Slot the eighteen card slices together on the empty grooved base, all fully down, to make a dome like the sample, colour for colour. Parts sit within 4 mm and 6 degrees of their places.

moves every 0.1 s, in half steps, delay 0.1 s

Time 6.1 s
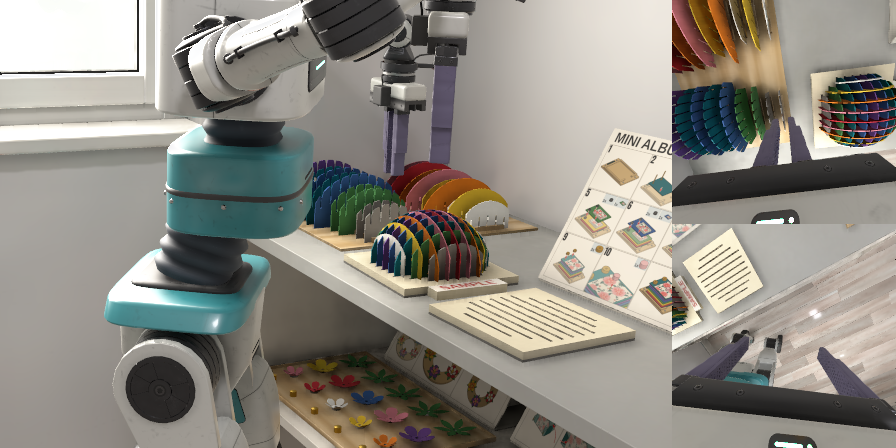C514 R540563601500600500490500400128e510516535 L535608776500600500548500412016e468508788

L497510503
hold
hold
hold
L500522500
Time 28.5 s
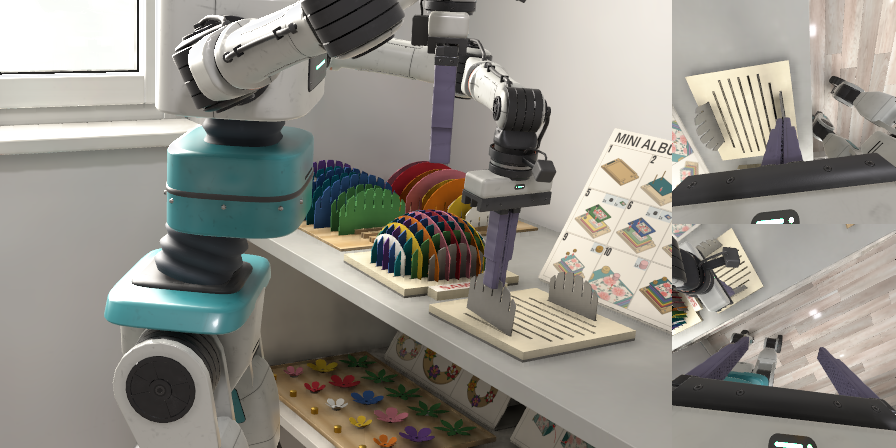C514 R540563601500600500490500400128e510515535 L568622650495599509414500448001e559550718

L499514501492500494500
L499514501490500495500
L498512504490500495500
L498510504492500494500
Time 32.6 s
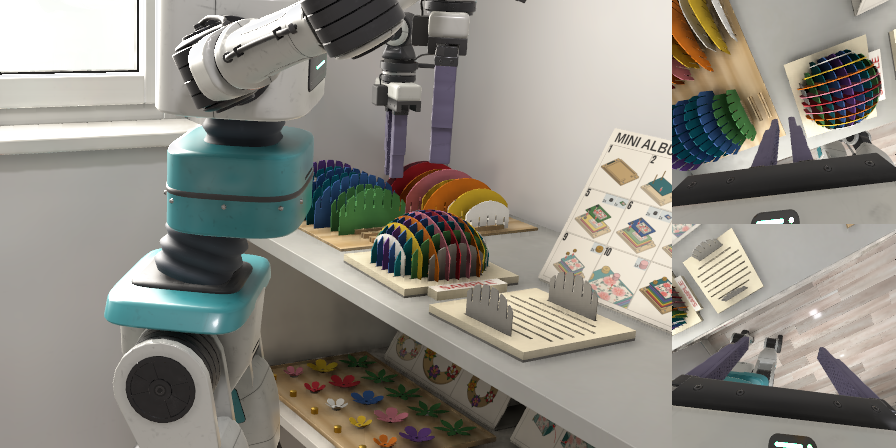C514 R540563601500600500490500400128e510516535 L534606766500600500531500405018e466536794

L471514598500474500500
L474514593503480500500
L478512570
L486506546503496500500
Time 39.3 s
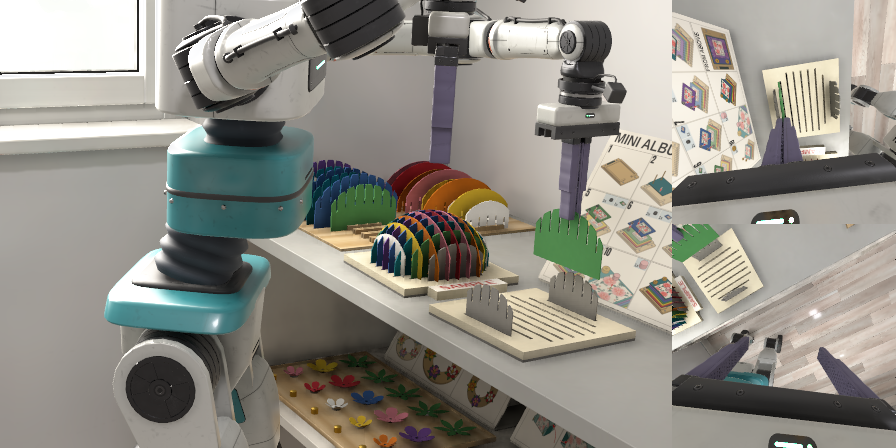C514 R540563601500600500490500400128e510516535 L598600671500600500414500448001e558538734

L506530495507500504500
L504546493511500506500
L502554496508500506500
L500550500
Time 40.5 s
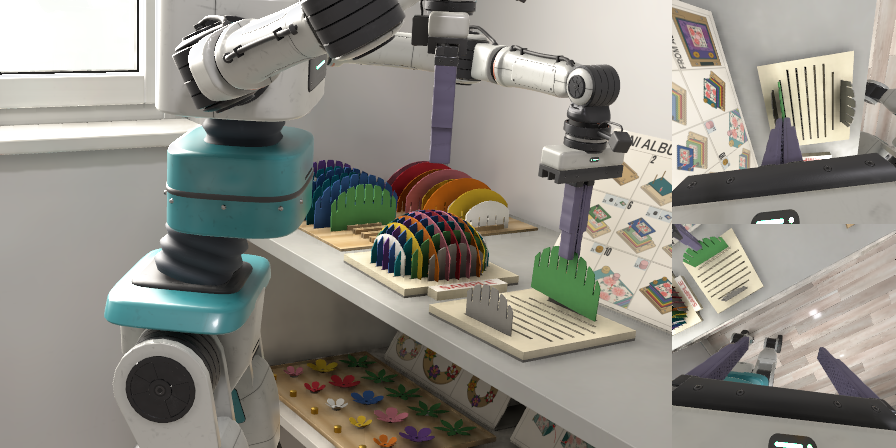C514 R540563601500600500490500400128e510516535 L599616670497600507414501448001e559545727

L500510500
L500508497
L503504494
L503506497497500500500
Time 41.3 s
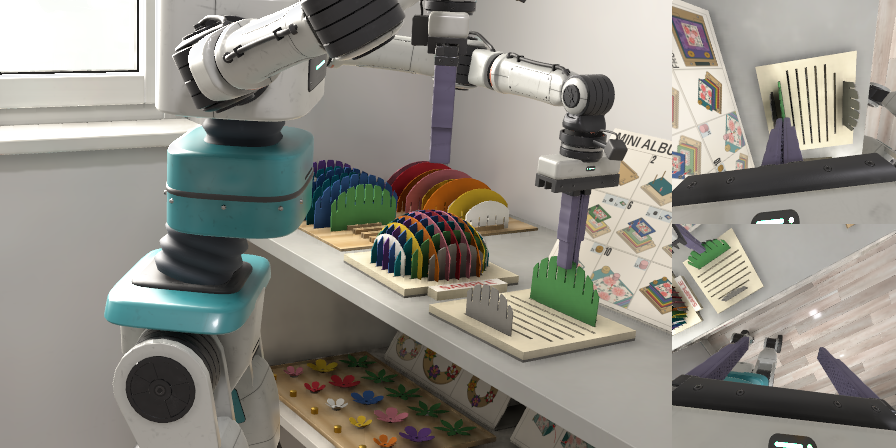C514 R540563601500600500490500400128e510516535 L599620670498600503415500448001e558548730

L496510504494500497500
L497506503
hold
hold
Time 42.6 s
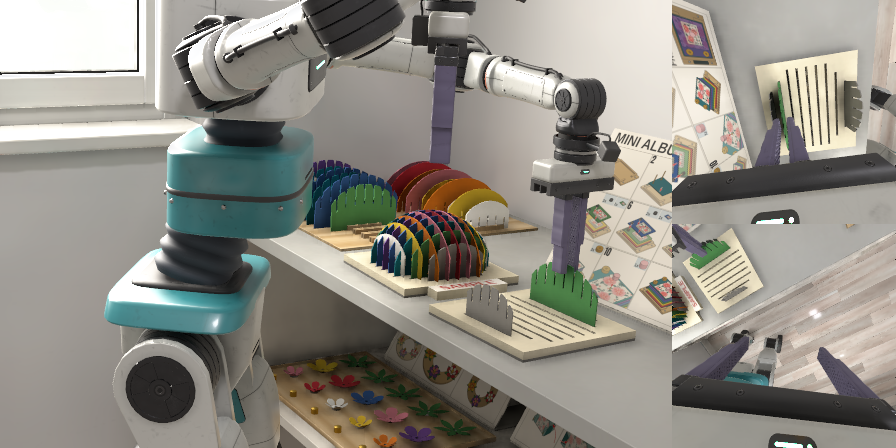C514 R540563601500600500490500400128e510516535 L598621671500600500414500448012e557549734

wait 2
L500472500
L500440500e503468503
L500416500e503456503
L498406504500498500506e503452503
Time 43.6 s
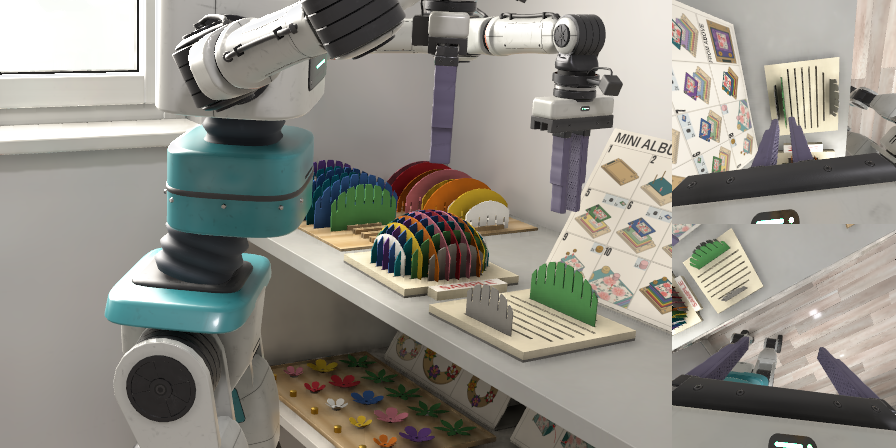C514 R540563601500600500490500400128e510516535 L596596675501600500418501443018e556537739

L446494589500468503500e460504589
L446504589501466501500e452506589
L446508589501466501500
L446508589500468503500
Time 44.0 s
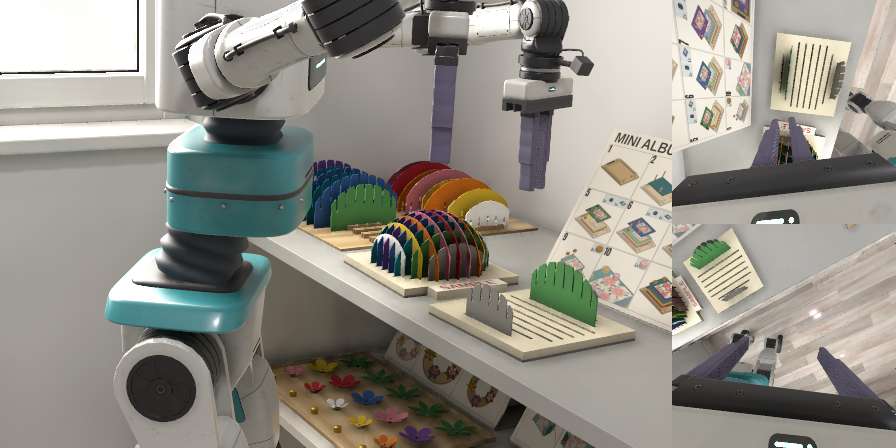C514 R540563601500600500490500400128e510516535 L585594694501600500434501425018e548536759

L443510589500468503500
L445512590500466503500
L446514589500466503500
L446516589501468501500
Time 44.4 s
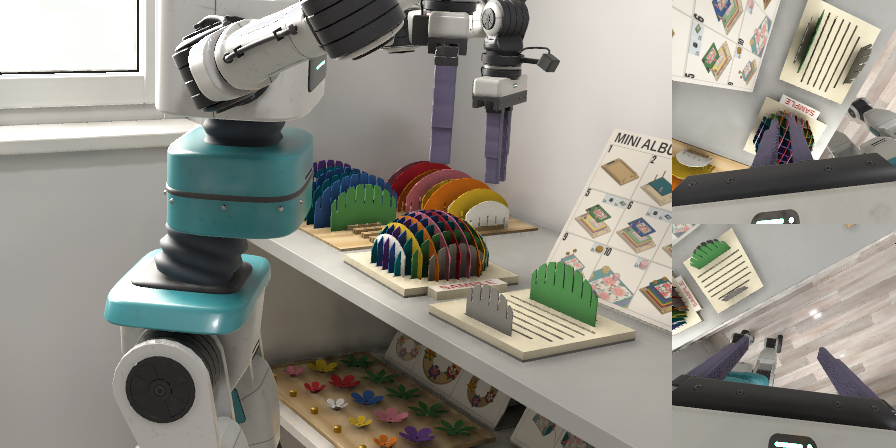C514 R540563601500600500490500400128e510516535 L573596714501600500455500411018e532538777

L446516589501468501500
L446514589501468501500
L446514589500468500500
L448514587500466500500
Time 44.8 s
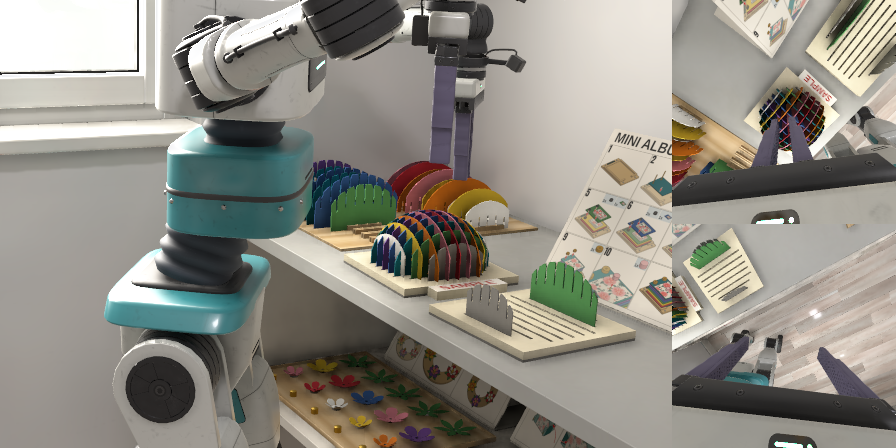C514 R540563601500600500490500400128e510516535 L561599734501600500479500402018e511539790

L446516586500466503500
L446516586500468503500
L446516589501468501500
L446514589501468501500e400496498
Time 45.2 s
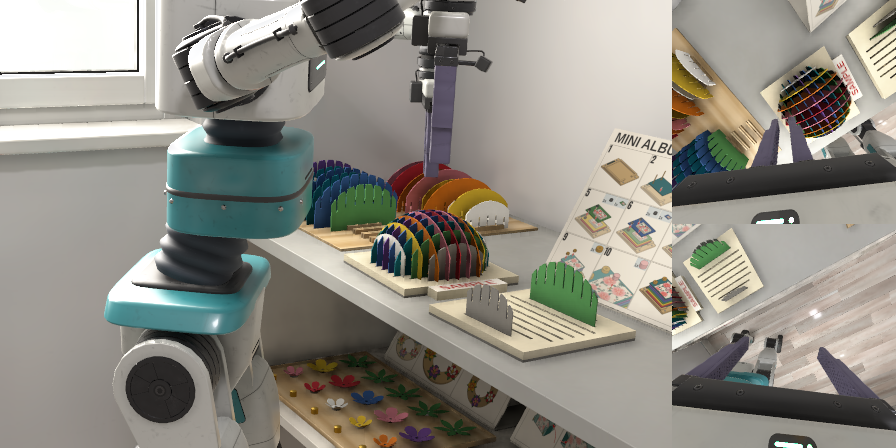C514 R540563601500600500490500400128e510516535 L549602753500600499504499400018e486538795

L446514589501468501500e407500491
L448514587500468500500
L448516587500468500500
L448516587501470501500
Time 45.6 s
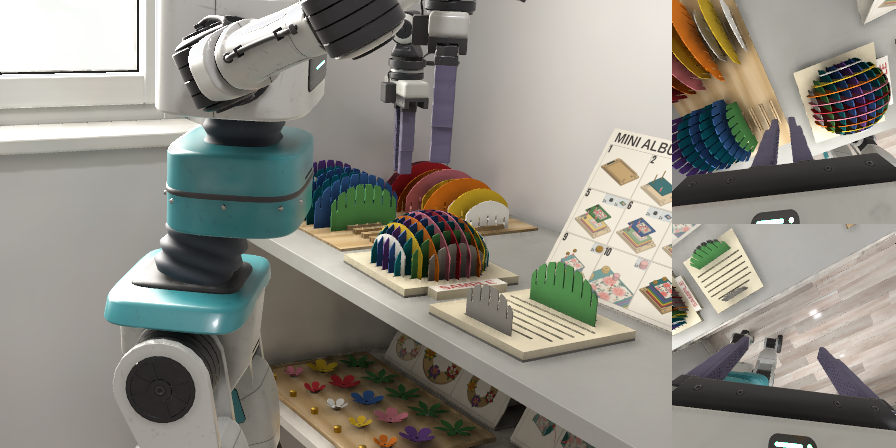C514 R540563601500600500490500400128e510516535 L537605773500600499529499404018e464537793

L449514586501474501500e440496480
L452512581501482499500e454502480
L463510562503490500500e464502485
L475508543501496501500
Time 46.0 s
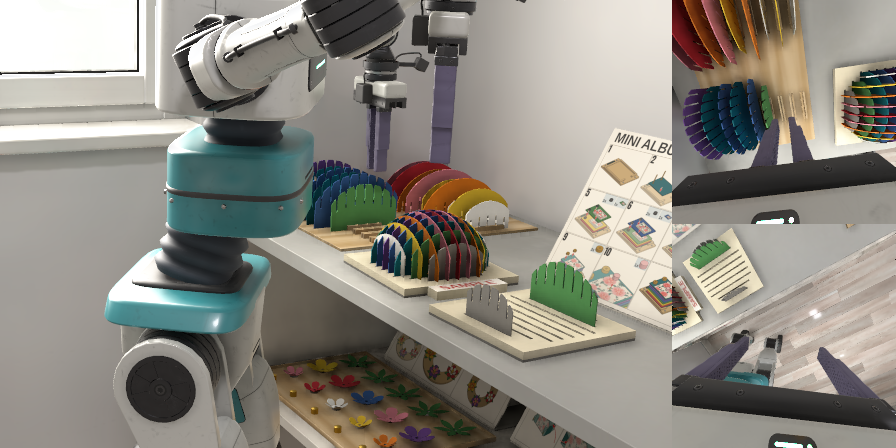C514 R540563601500600500490500400128e510516535 L526609792501600499547499412018e451536789

L487504521
hold
L500500500
hold
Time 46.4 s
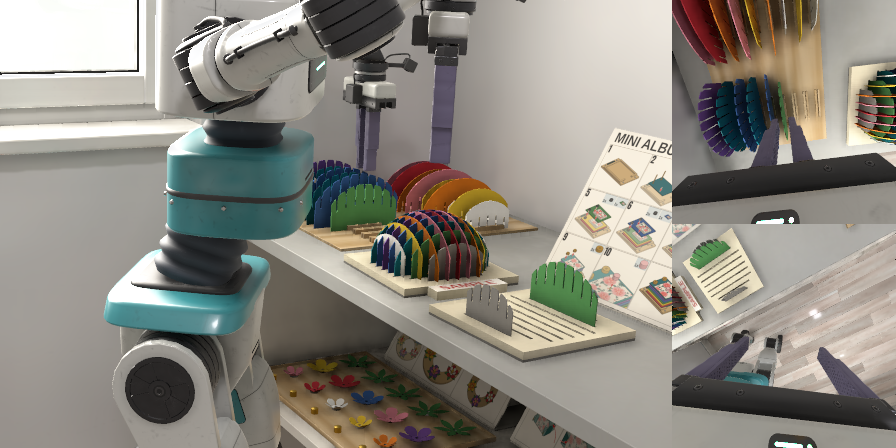C514 R540563601500600500490500400128e510516535 L522610798500600500549500413018e448536788

L500502500
L500516500
L501532499
L501540499
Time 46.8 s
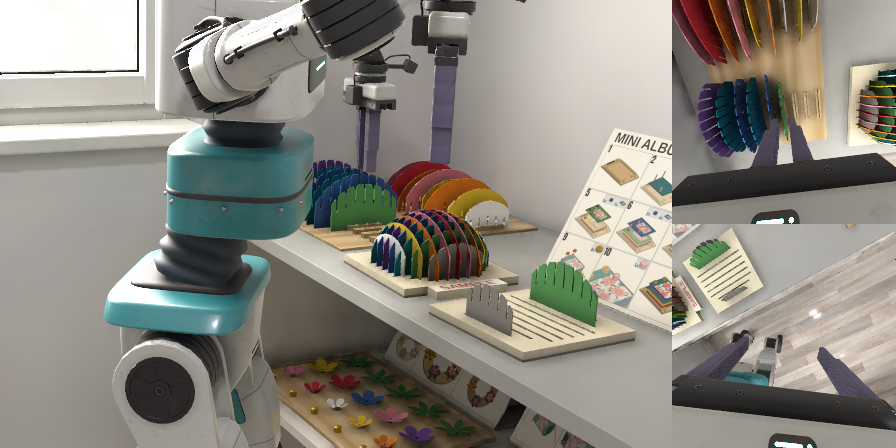C514 R540563601500600500490500400128e510516535 L523611798500600500549500413018e448536788

L500542500
L500532500
L500520500
L501510501
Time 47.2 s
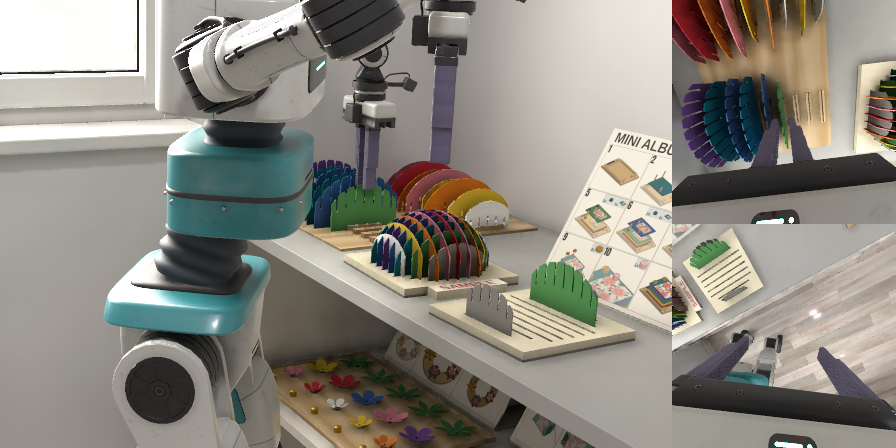C514 R540563601500600500490500400128e510516535 L523620798500600500549500413018e450536788

hold
hold
hold
L499500499500500500482
hold
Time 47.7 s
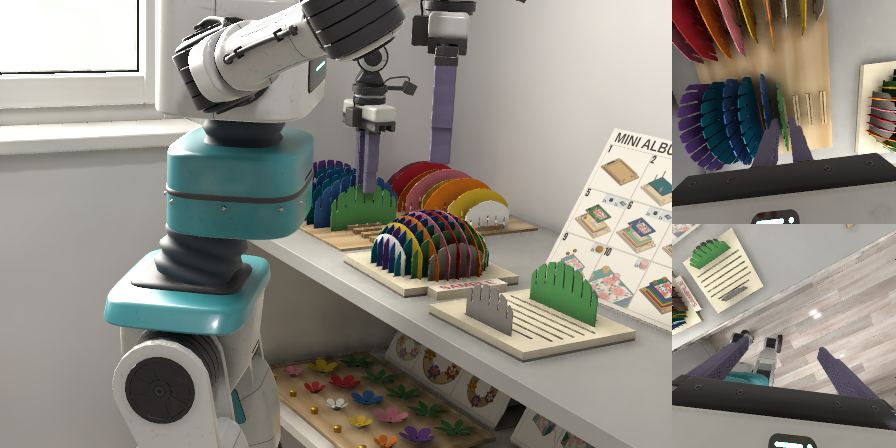C514 R540563601500600500490500400128e510516535 L523621798500600500549500413018e450536789

L500500500
hold
hold
hold
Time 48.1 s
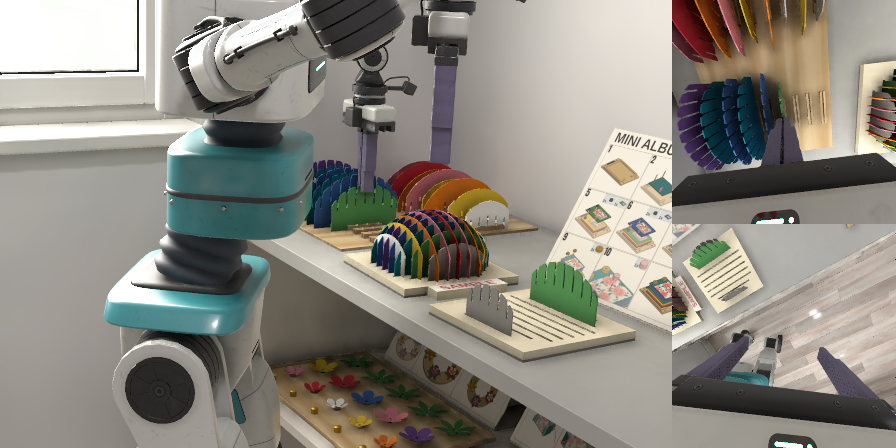C514 R540563601500600500490500400128e510516535 L523621798500600500549500413002e450536788

hold
hold
L500472500e492504497
L500440500e483502494
L500416500e486496494
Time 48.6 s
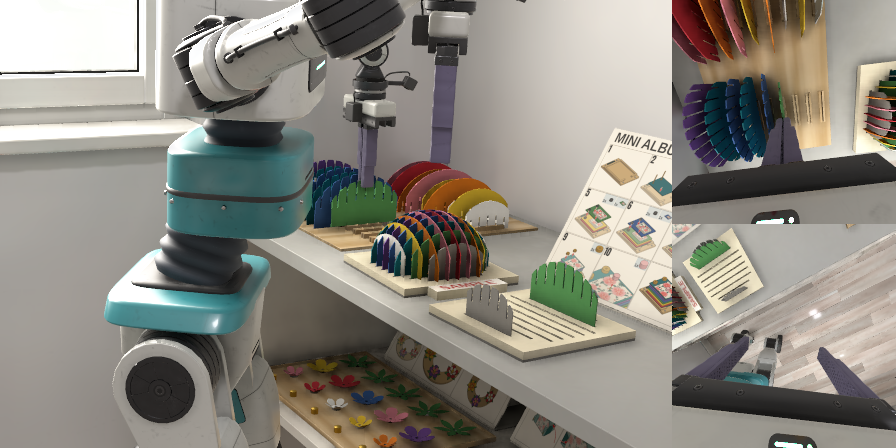C514 R540563601500600500490500400128e510516535 L523617798500600500549500413001e450536788

L500402500500500500500e494496497
L500398500e500498500
L499398499
L500402494499504501500e513480505
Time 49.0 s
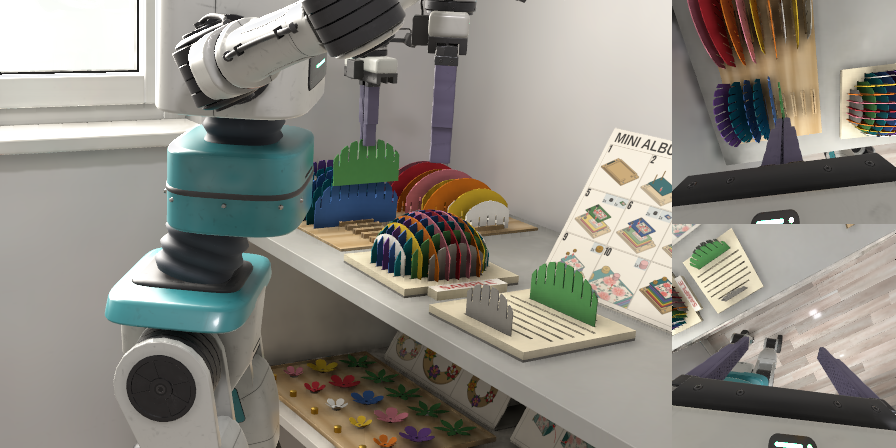C514 R540563601500600500490500400128e510515535 L523595798501600500549500413001e448536787

L505408485499508501500e513454502
L516428458501516501500e517444501
L525452433501522501500e521440499
L531476413499528501500e528456504
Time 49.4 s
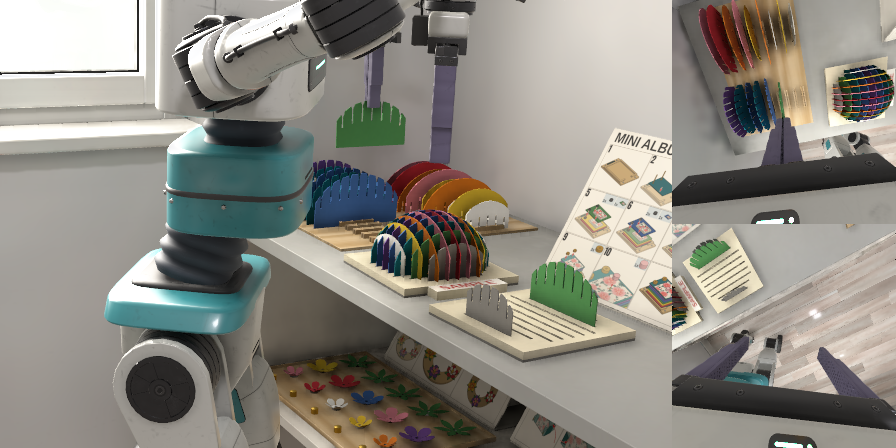C514 R540563601500600500490500400128e510516535 L525577791500600501540501409001e450527788

L534492402497532500500
L536500401499532499500
L536500401500532500500
L534500399499532501500
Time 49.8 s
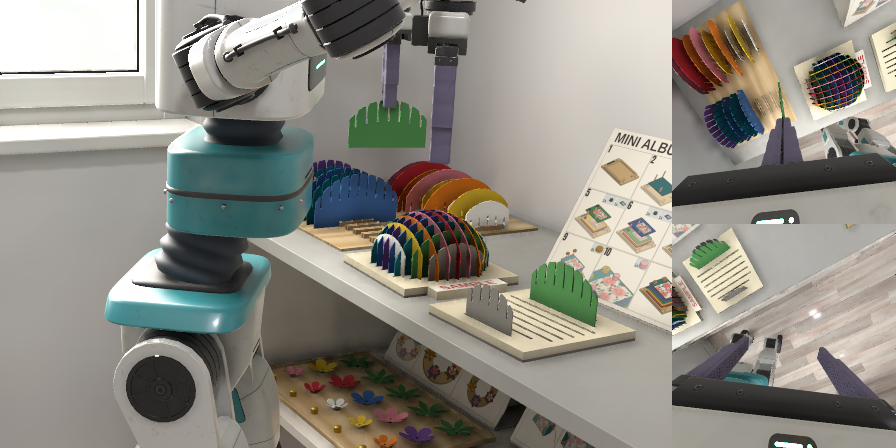C514 R540563601500600500490500400128e510516535 L532575770501600501518501402001e459523790

L536502401497532500500
L536502401497532500500
L534500402497530500500
L533500412497528500500
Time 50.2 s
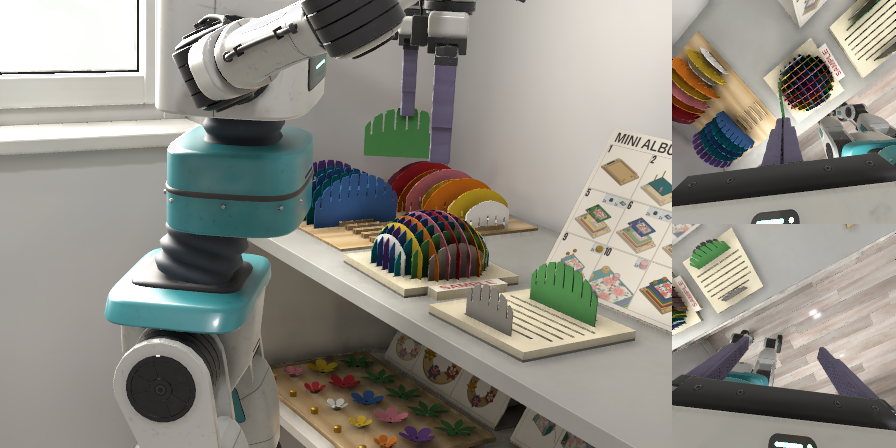C514 R540563601500600500490500400128e510516535 L540575748500600501493501400001e483530795

Re500502500 L528502422500526500500e620546476
Re501502501 L527500420500526500500e604514468
L530498412500528500500e605500460
L533504403497530500500e602496448
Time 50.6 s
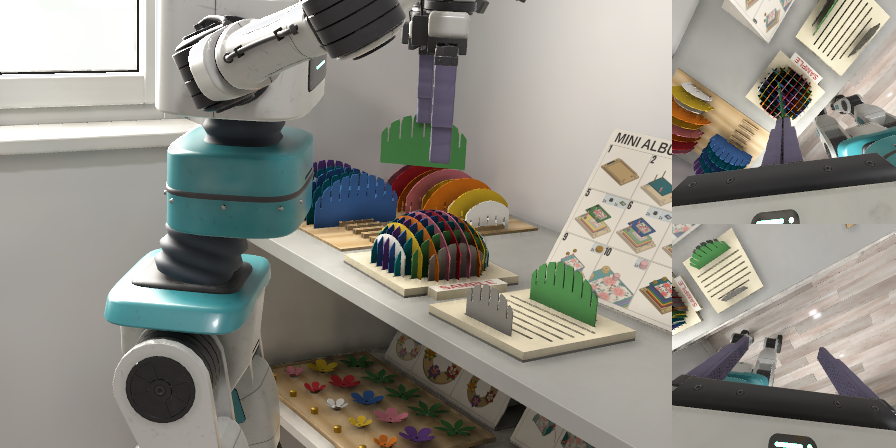C514 R540563601500600500490500400128e510516535 L546575730500600501473501404001e511541790

L536508401497532500500e592484444
Re497496500 L534512402499532499500e580472442
L533516403499532499500e570464437
L533522403497532500500e562462434
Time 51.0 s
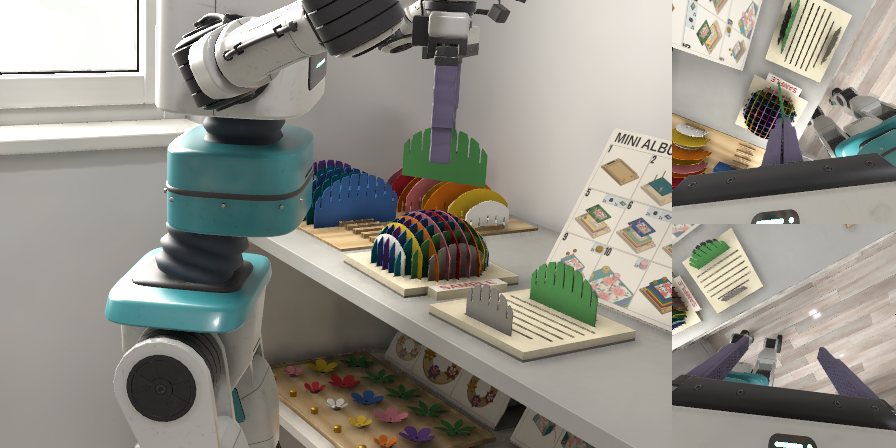C514 R540563601500600500490500400128e510515535 L553577708500600501450501413001e532537777

L536526404497532500500e557472433
L534528405497532500500
L534532405497532500500
L533536406499532499500
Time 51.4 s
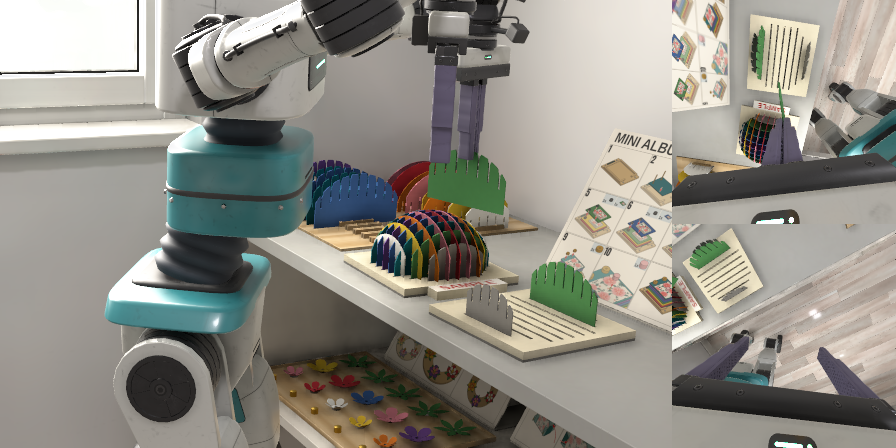C514 R540563601500600500490500400128e510515535 L561583686499600501430500428001e546532760

L533536406497530497500
L533538409496526498500
L533538412497520500500
L529534420497512500500
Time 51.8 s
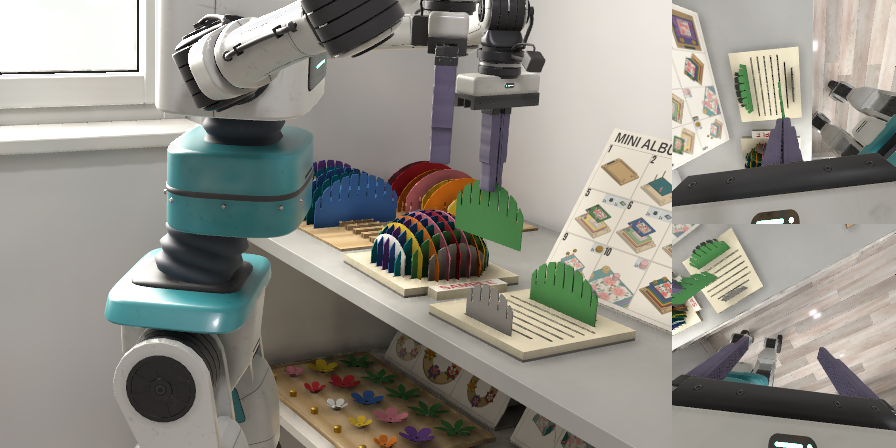C514 R540563601500600500490500400128e510515535 L567591666500600501417500445001e556535741

L522526438497506497500
L514518462
L508508485497500500500
hold
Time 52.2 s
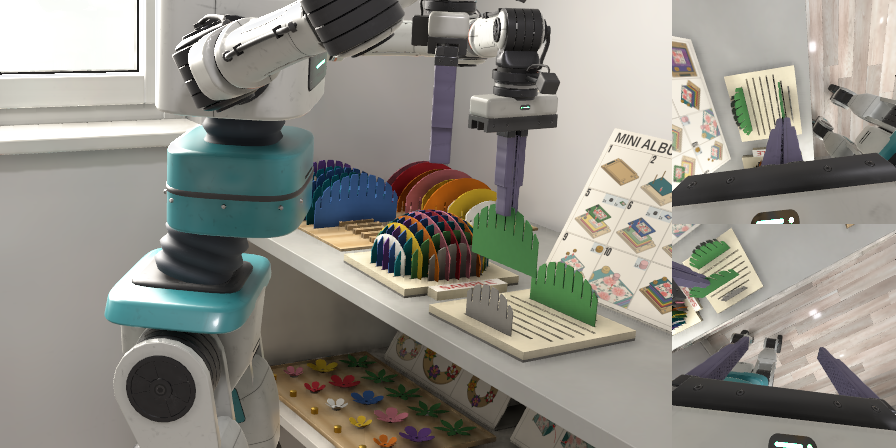C514 R540563601500600500490500400128e510515535 L571596654500600501414501448001e559538728

hold
hold
L503524494504500502500e503504483
L506550492510500505500e504512469
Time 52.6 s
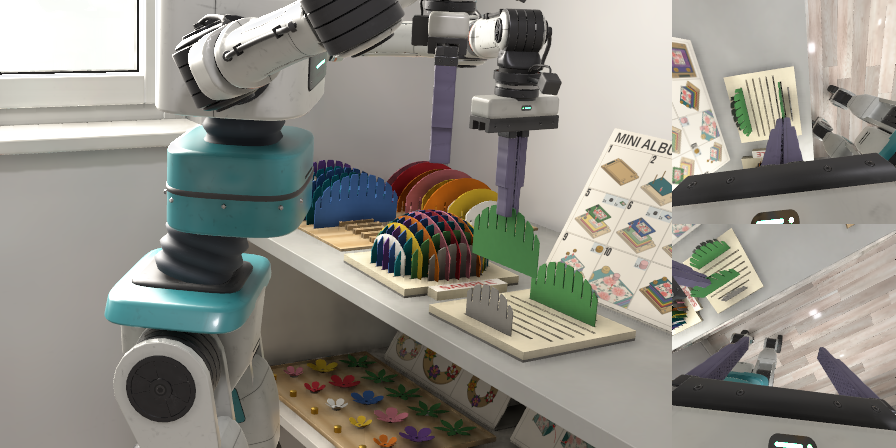C514 R540563601500600500490500400128e510515535 L572596654500600500414500448001e559538728

L503564494508500506500
L500566500507500504500
L500560503
L500546500
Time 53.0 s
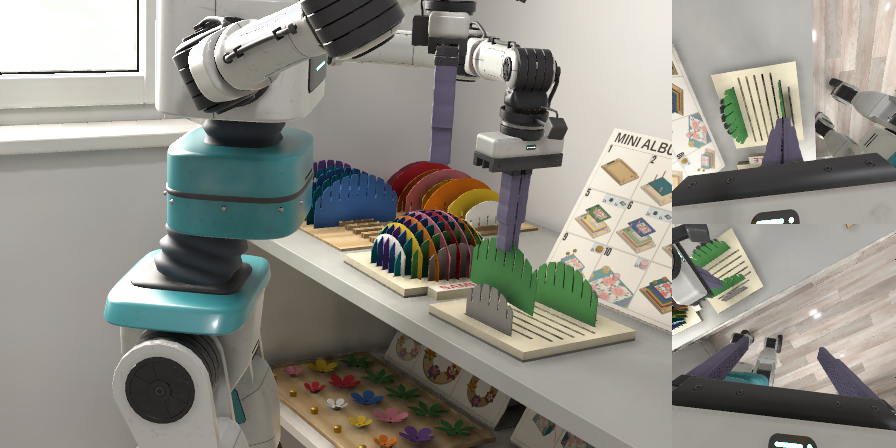C514 R540563601500600500490500400128e510516535 L572611653496600507414500448001e559543723

L500524500
hold
L500500500
hold
hold
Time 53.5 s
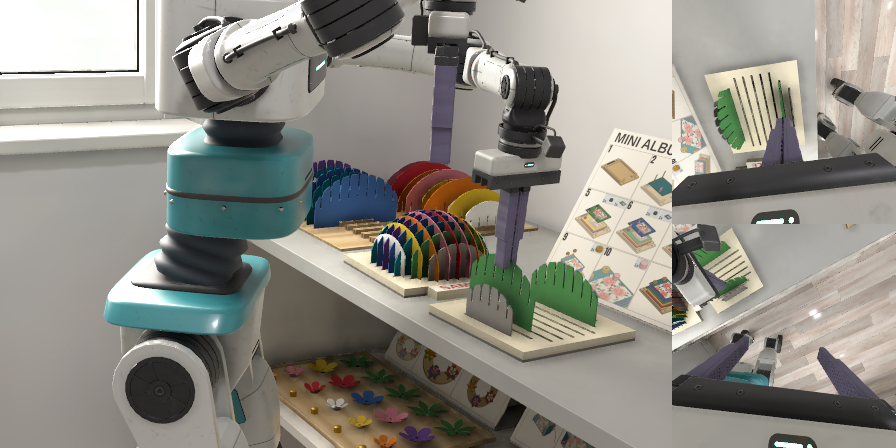C514 R540563601500600500490500400128e510515535 L572615653496600507414500448001e559547722

L500504500
L500510500
L501510499
L501508499
L501508499
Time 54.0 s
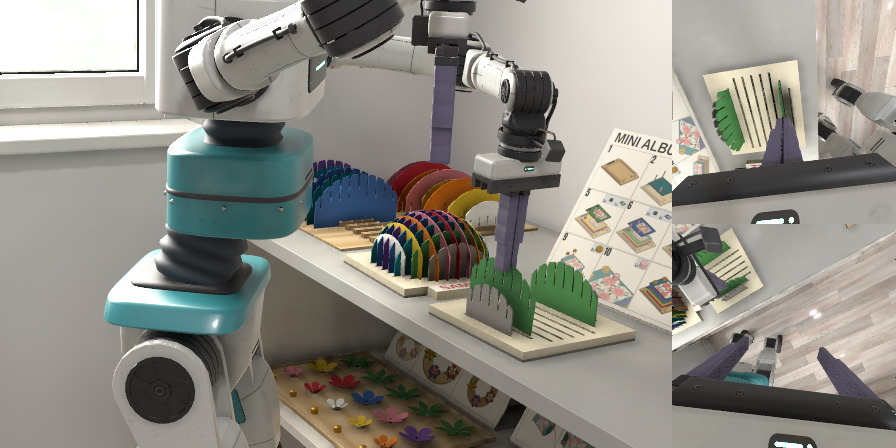C514 R540563601500600500490500400128e510515535 L572617653496600507414500448001e559547722

L502506496
L500506497497500500500
L499510501494500497500
L499512501493500496500
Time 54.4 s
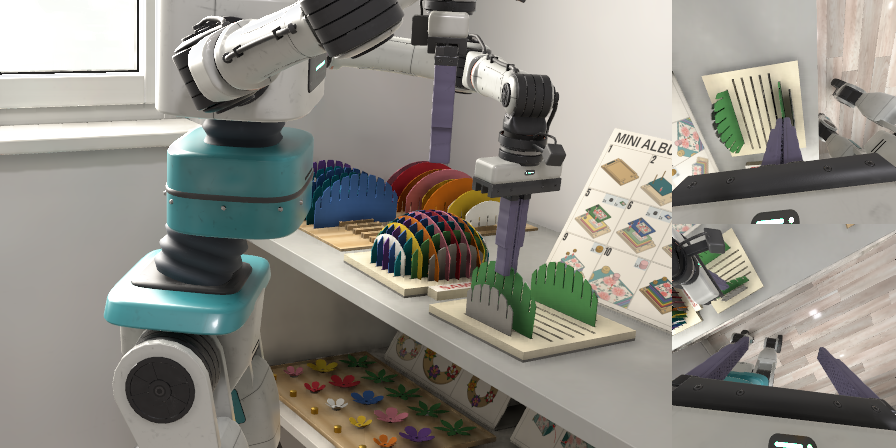C514 R540563601500600500490500400128e510515535 L572618653496600506414500448001e559548722

L497512503493500496500
L498512504493500496500
L498512504494500497500
L499506501496500498500
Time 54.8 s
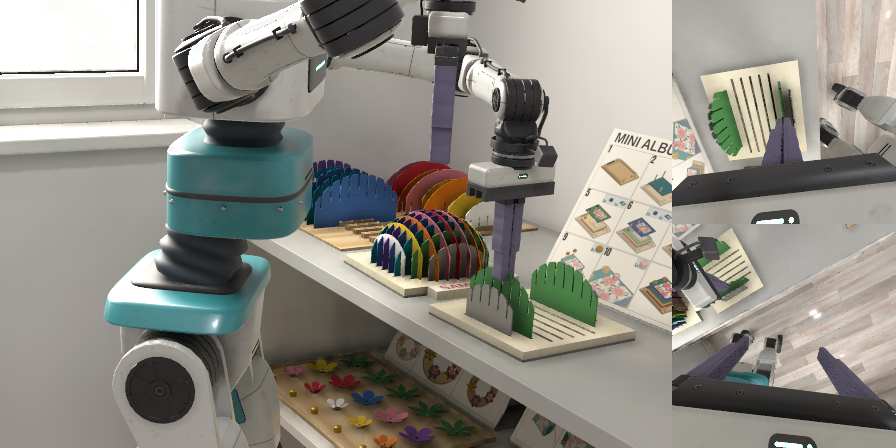C514 R540563601500600500490500400128e510516535 L572621654500600502414500448001e558550727

L500502500
L500500500
hold
L500500500500500500511
hold
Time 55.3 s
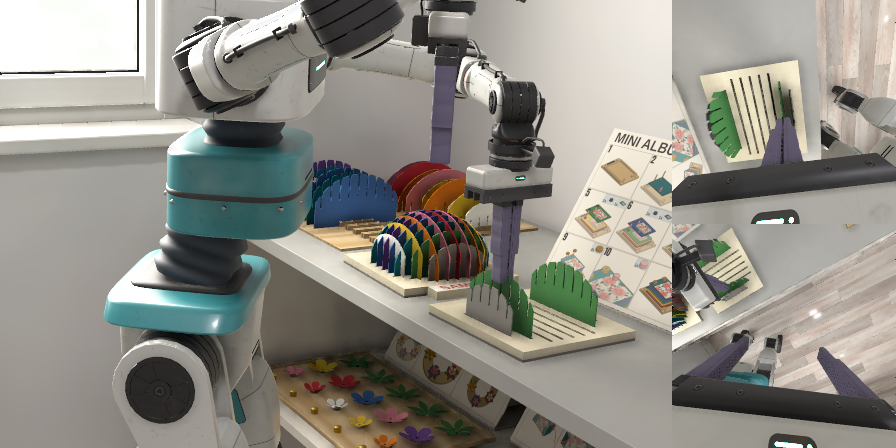C514 R540563601500600500490500400128e510516535 L572622654500600500414500448001e558551728

hold
hold
hold
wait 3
L500470500
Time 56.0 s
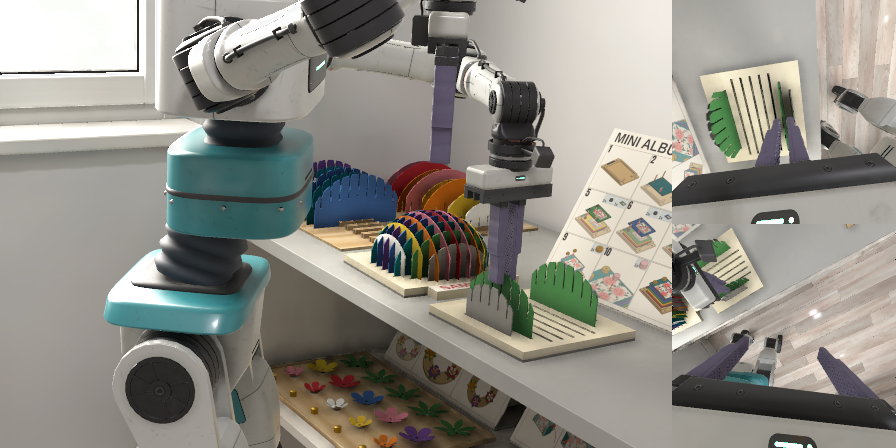C514 R540563601500600500490500400128e510515535 L572622654500600500414500448012e558551728

L500438500500500500508e504464499
L500412500500498500500e504450502
L498402504500496500500e503448506
L489412524500492500500
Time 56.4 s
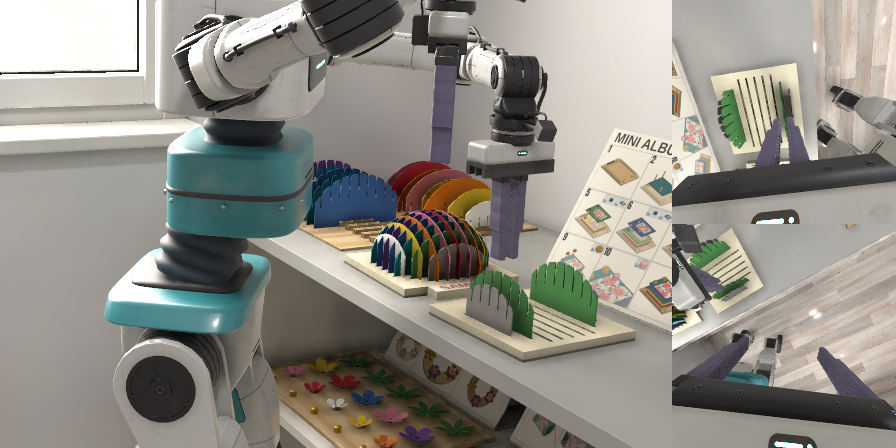C514 R540563601500600500490500400128e510515535 L572609654501600500415500448020e558544729

L481432548501488501500
L474460574501480501500
L467484594501474501500
L463498601500470500500
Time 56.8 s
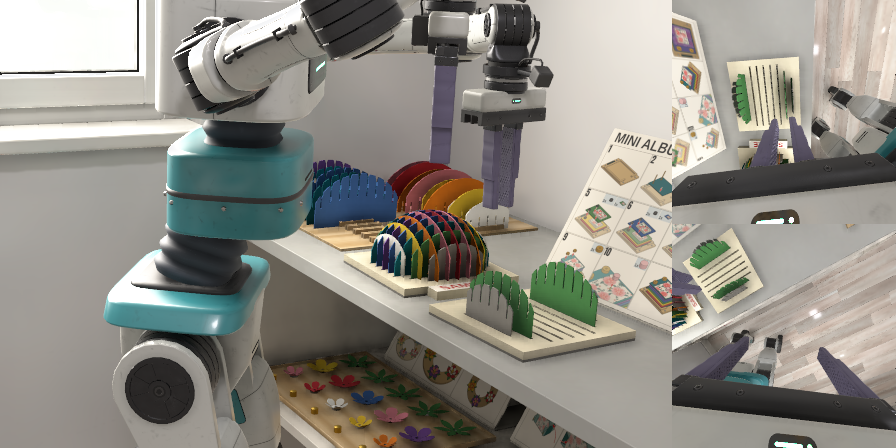C514 R540563601500600500490500400128e509516535 L568594664501600500421500439020e557537738

L461502602501470501500
L461506602500470503500
L461508602500470503500e435500594
L461510602501468501500
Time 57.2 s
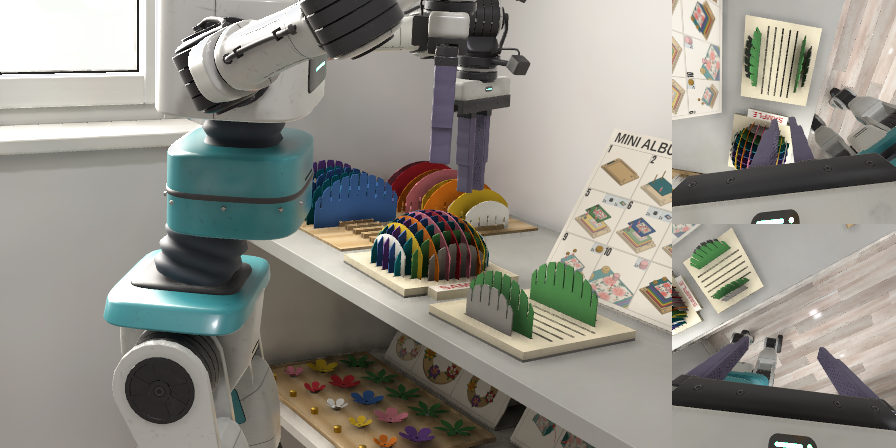C514 R540563601500600500490500400128e509516535 L560594687501600499436500423020e546538761

L461510602501468501500
L461512602501470501500
L464514602501470501500
L464514602501470501500
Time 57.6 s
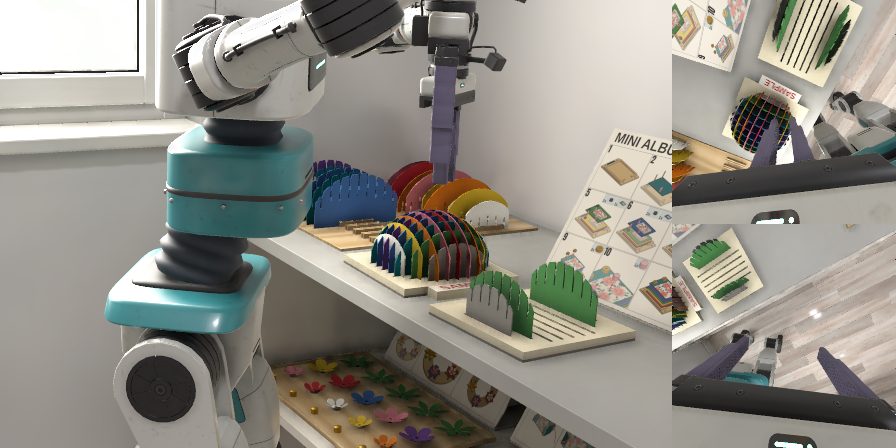C514 R540563601500600500490500400128e509515535 L552596710501600499456500410020e527539781

L463514601501470501500
L463514601501470501500
L463514601501470501500
L463514601501470501500
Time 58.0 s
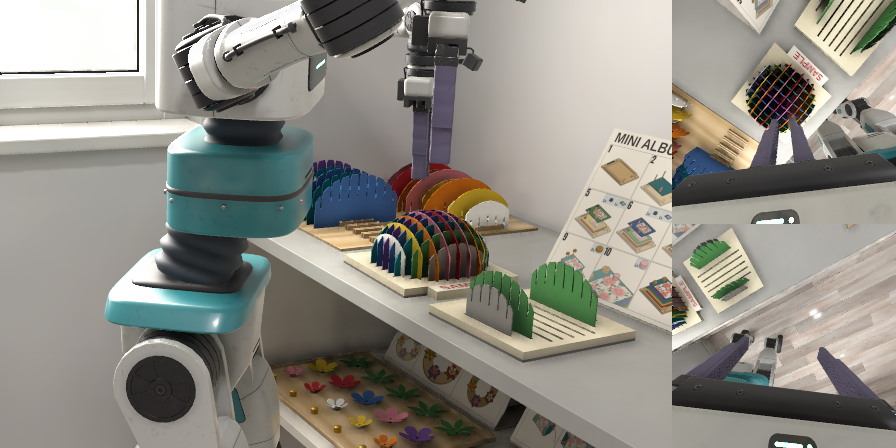C514 R540563601500600500490500400128e509515535 L544599732501600499479500402020e499539793

L463514601501470501500e380494503
L463514601501470501500
L463512601500470500500
L463514601501470501500
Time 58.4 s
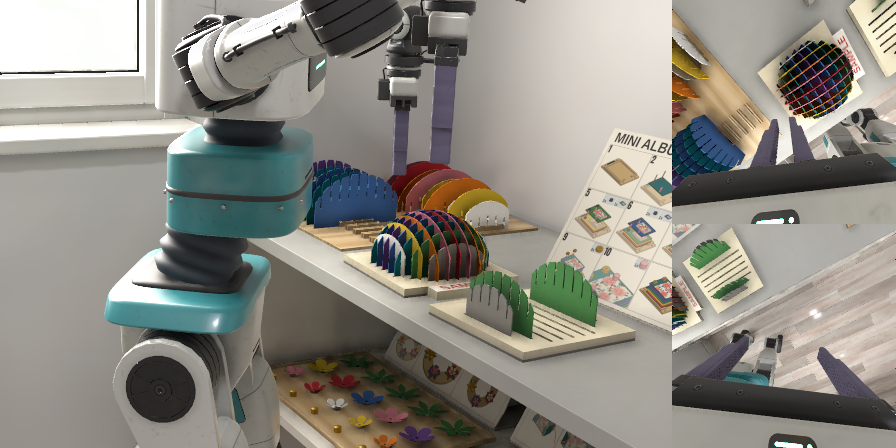C514 R540563601500600500490500400128e509515535 L535602755501600499502499400020e471537794

L463514601503470500500e426496476
L464514602503470500500e434500477
L466512601500470500500e447498478
L463512601501470501500e461496482
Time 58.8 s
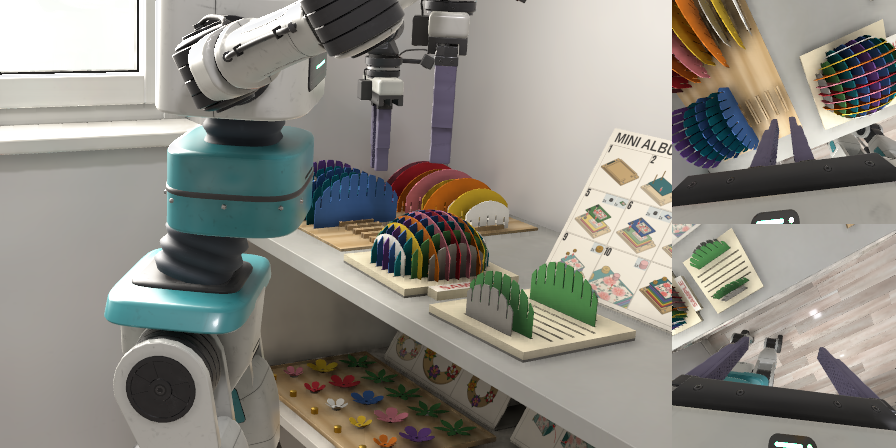C514 R540563601500600500490500400128e509515535 L527605778501600500525500403020e452535789

L463514601503472500500e465498483
L464514599503478500500e478498488
L466512592501484501500e489498494
L474510571500490500500e494502497
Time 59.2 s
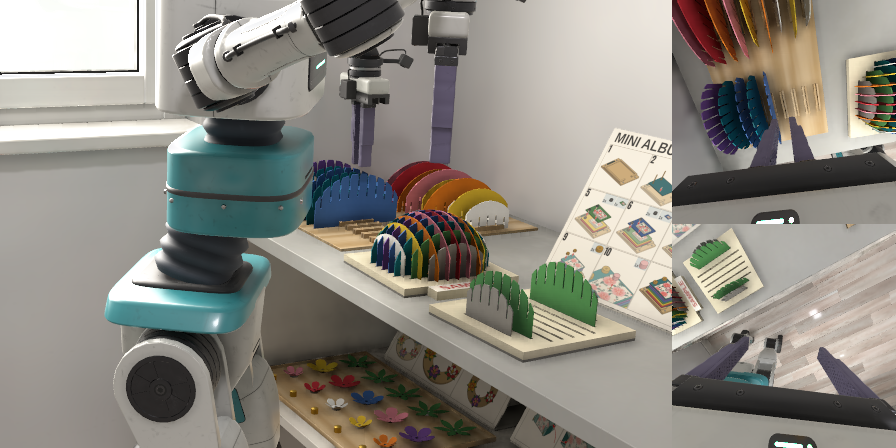C514 R540563601500600500490500400128e509515535 L519608800500600500545500410020e445535786

L483506549501496499500
L491502525
L498500507
hold
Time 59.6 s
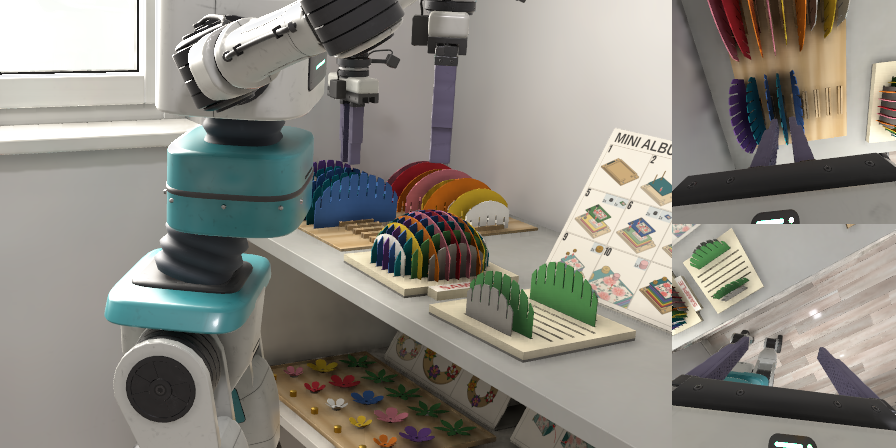C514 R540563601500600500490500400128e509515535 L515610812501600499549499413020e444535786

hold
L501522499
L501542499
L500540500
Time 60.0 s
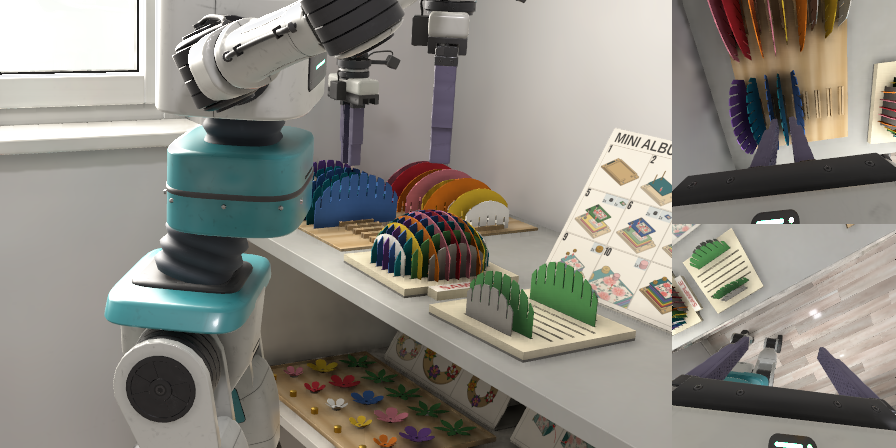C514 R540563601500600500490500400128e510515535 L515612812500600500549500413020e445535786

L500528500
L500516500
hold
hold
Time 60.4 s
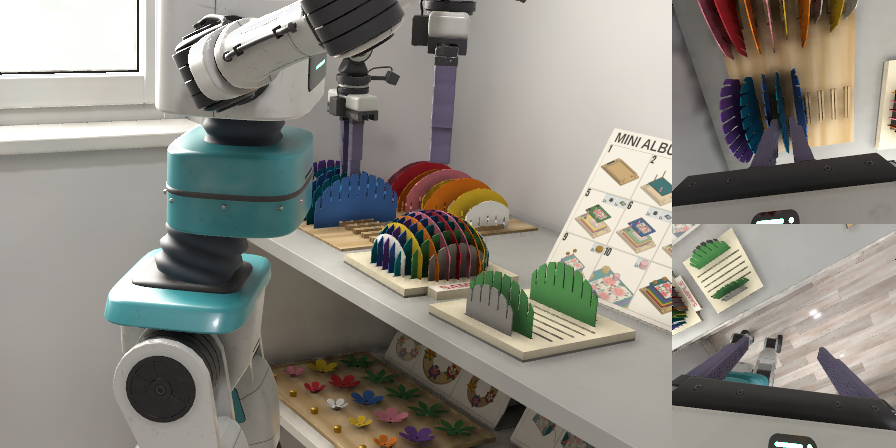C514 R540563601500600500490500400128e510515535 L515618812500600500549500413020e445536786

hold
L500500500500500500480
hold
hold
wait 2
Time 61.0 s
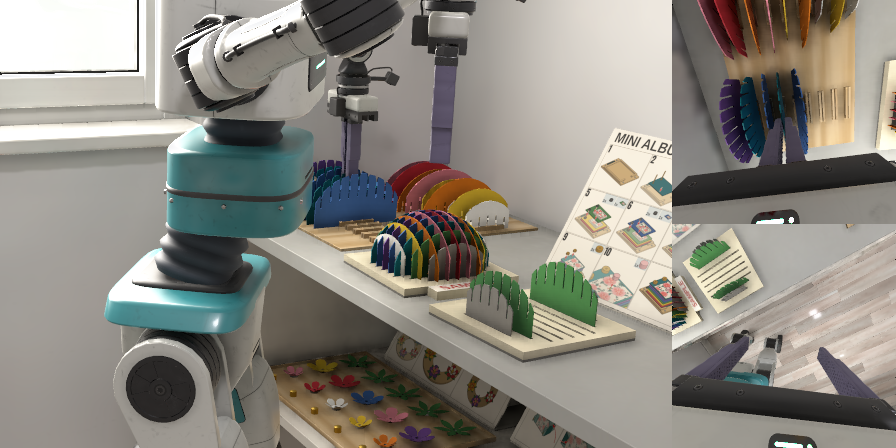C514 R540563601500600500490500400128e510515535 L515618812500600500549500413001e445536786

hold
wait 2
L500470500
L500438500e493494496
L499414499e493496496
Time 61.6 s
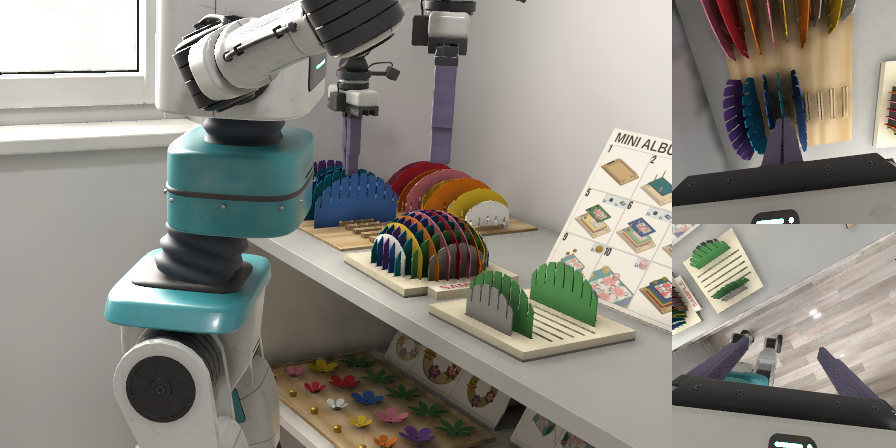C514 R540563601500600500490500400128e510515535 L515614812500600500549500413001e445535786

L500402500e499492499
L500396500e504488502
L499396499
L503400494500502500500e511472503
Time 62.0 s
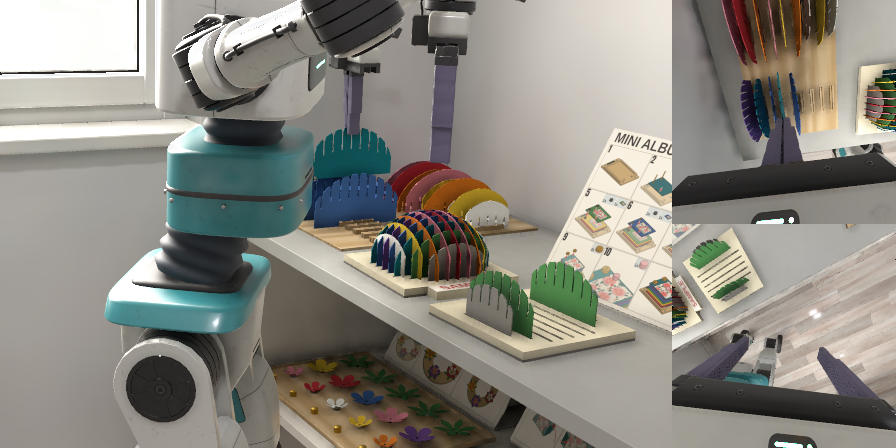C514 R540563601500600500490500400128e510515535 L515592812501600500548500413001e444533785

L509410483500508503500e514448500
L524430458500516503500e514430495
L539454433500520500500e519444496
L548478417500524500500e525476506
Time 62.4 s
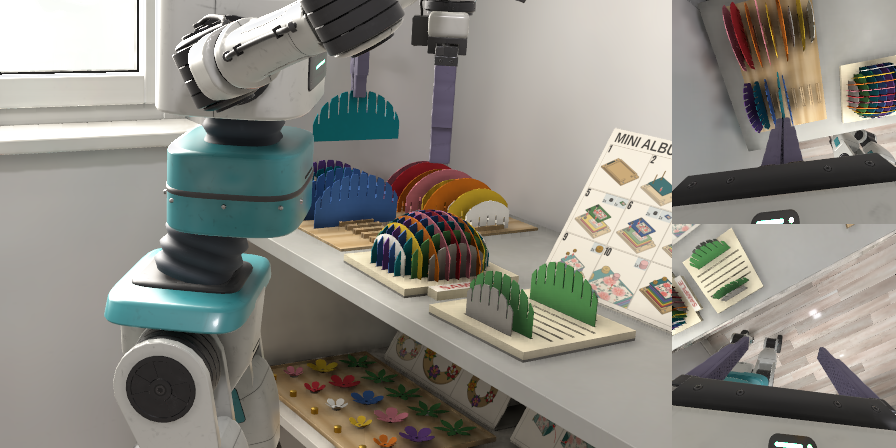C514 R540563601500600500490500400128e510515535 L518574805500600501541501409001e447523785

L551492411497528500500
L551500408497530500500
L553502407500530500500
L553500407500530500500e568524529
